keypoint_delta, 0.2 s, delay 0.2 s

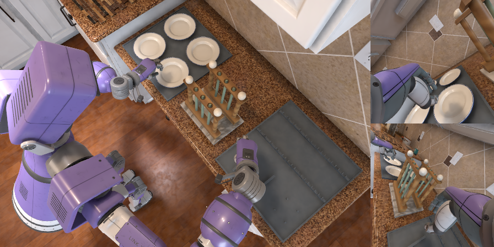R 150 891 203, 3 98 17, 19 -17 97, 33, tips 15 23 124, 23 71 126, 6 71 125, -10 40 66. L -171 989 600, 30 86 42, -54 52 -66, 12, tips 16 -33 123, 23 -60 124, 6 -60 124, -10 -40 65. Base. Camera 1118, -5 94 33, 100 5 0

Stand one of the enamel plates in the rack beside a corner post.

R500500500499501496501499504t500500500m500500500r500500500 L507550459499494517495483529t499503502i501496502m501497501r500501501 B500500500
